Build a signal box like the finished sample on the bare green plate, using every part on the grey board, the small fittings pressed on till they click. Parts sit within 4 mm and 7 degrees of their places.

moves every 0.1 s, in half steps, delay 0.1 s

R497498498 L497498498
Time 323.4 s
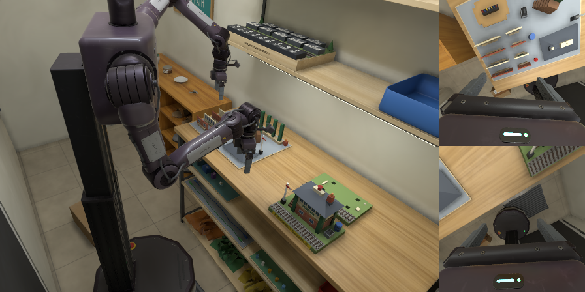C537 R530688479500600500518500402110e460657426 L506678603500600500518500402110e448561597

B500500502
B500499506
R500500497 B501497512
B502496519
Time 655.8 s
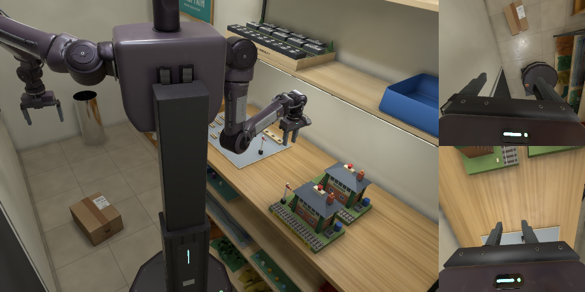C537 R583700534502600498416501446041e517658475 L326678521500600500595500530110e340561464

R426512565
R439510558
R450508552501500501500
R463506539
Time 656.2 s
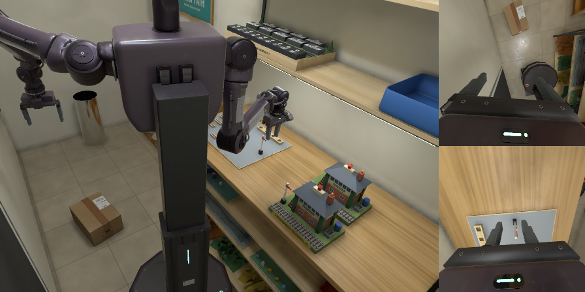C537 R568703548501600500418501443041e518658475 L326679521500600500595500530110e339561464

R476504527
R485502516
R493502510
hold
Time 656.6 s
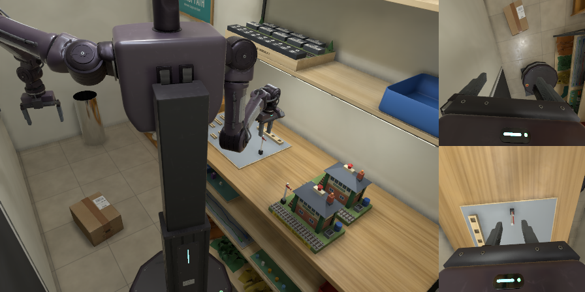C537 R562704553500600500418500443041e519658476 L326678521500600500595500530110e339561464

R501500499
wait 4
R504500499
hold
hold
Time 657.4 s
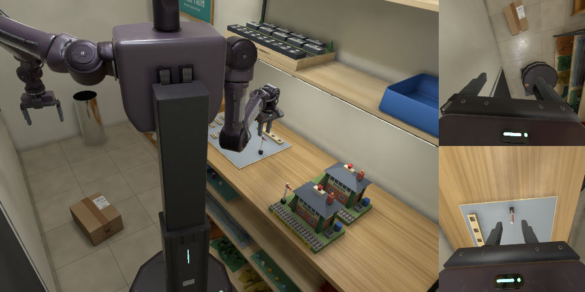C537 R562704554500600500418500443041e519658476 L326678521500600500595500530110e339561464

hold
R501500499500500500496
hold
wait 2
R501500499500500500496
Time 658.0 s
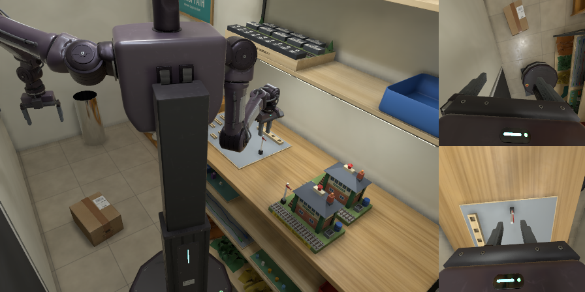C537 R562704554500600500418500443037e519658476 L326678521500600500595500530110e339561464

hold
R503500497500500500496
hold
R501500499501500501496
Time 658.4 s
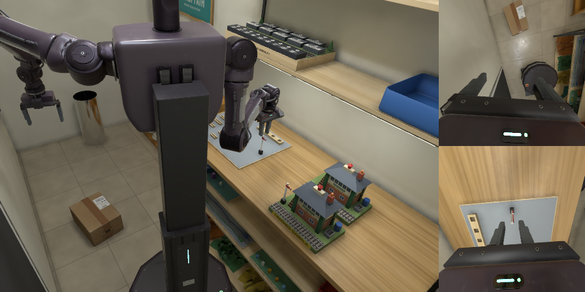C537 R562704554501600500418501443029e520658476 L326678521500600500595500530110e339561464

hold
hold
hold
R501506499499500501500
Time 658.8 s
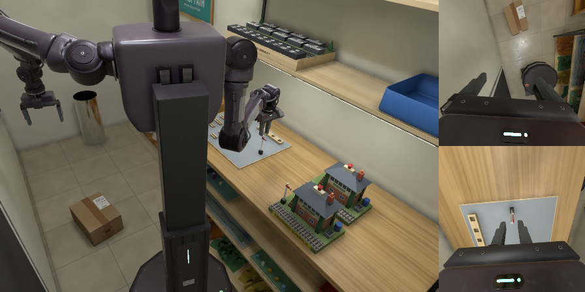C537 R562704554500600501418500443025e519658476 L326678521500600500595500530110e339561464

R503516497
R503530497500500500497
R500544497500500500500
R501546499
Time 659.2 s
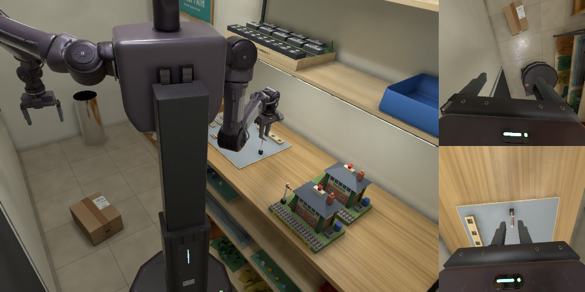C537 R562712553499600500418499443022e517658478 L326678521500600500595500530110e339561464

R501538499
R501528499
R501518499
R503508497
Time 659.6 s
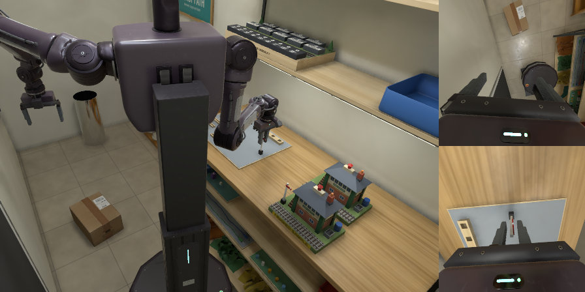C537 R562717554500600500418499443022e514658479 L326678521500600500595500530110e339561464

R503502497
hold
hold
R501500499500500500478
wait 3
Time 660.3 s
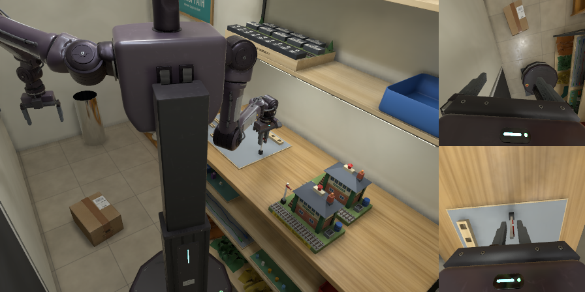C537 R562717553500600500418500443008e514658479 L326679521500600500595500530110e339561464

hold
hold
R503492497
R504480496
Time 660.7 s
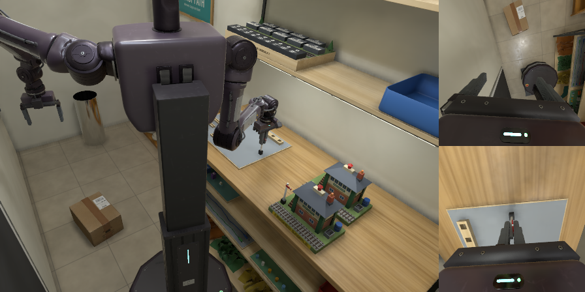C537 R562717553500600500418500443007e514658479 L326679521500600500595500530110e339561464

R515472486
R531474472
R549482458
R562490443
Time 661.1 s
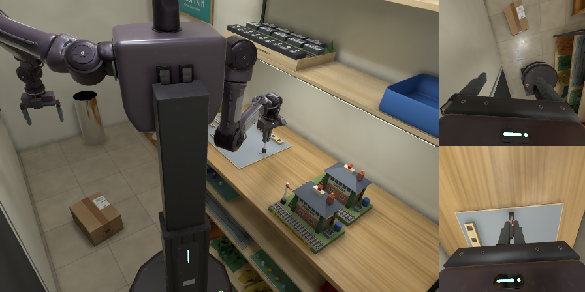C537 R568712548500600500418500443007e515658477 L326678521500600500595500530110e339561464

R571494435500498500500
R572496431
R572496428
R571496427
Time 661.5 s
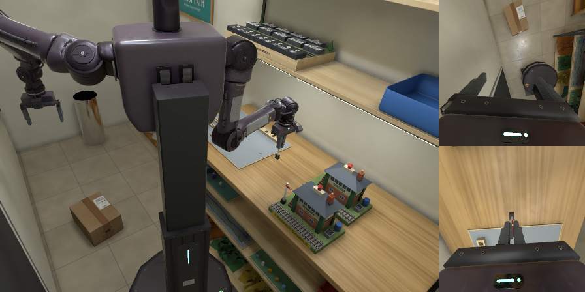C537 R586710531499600500418500442007e513658479 L326678521500600500595500530110e339561464

R571496427
R570496425499498499500
R568496424
R568496424
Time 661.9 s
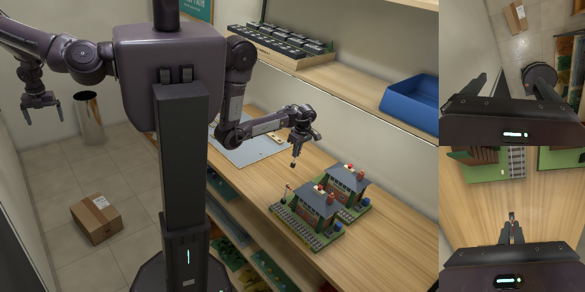C537 R601709515500600500419500441007e517659483 L326678521500600500595500530110e339561464

R564496428500500500500
R557496437
R545500451
R533502465
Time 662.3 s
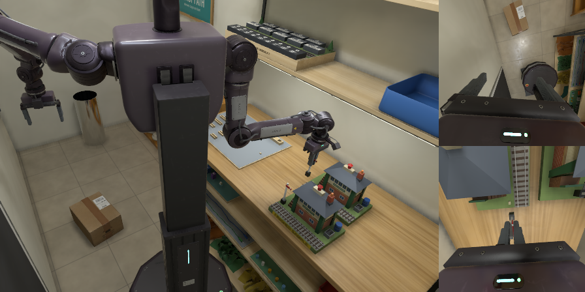C537 R611709503499600500419500441007e524658486 L326678521500600500595500530110e340561464

R522502477
R513502485
R507502493
hold
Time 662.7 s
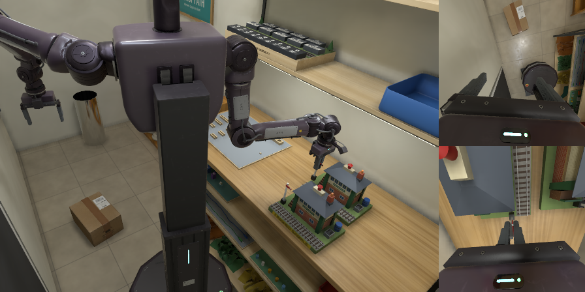C537 R615710500500600500419500441007e527658486 L326678521500600500595500530110e340561464

hold
hold
R500504497
R502508496501500499500
R502508496
